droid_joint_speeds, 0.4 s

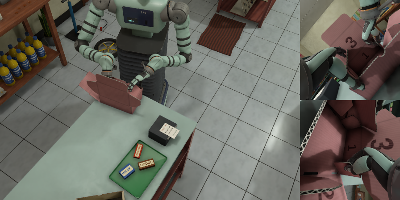R joints 42 28 -40 107 42 -93 33, 527 -87 852, 31 -32 -90, 73 69 0, 0, tips 13 35 104, 17 43 105, 5 44 104. L joints 13 18 -24 125 20 -59 32, 475 75 893, 51 -25 -83, -75 34 -56, 81, tips 13 13 101, 16 -105 93, 3 -97 100. Torso joints 236. Base. Camera 1463 382 2180, -58 -13 -80, -23 97 2

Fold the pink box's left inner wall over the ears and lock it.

[0.00, 0.00, 0.00, 0.00, 0.00, 0.00, 0.00, 1.00, 0.000, 0.000, 0.000, 0.000, 0.000, 0.000, 0.000, 0.000, 0.000, 0.03, 0.07, 0.00, -0.03, 0.09, 0.06, -0.04, 0.02, -0.001, -0.014, 0.004, 0.000, 0.006, 0.004, -0.001, 0.003, 0.002, 0.000, 0.000, 0.000, 0.000]
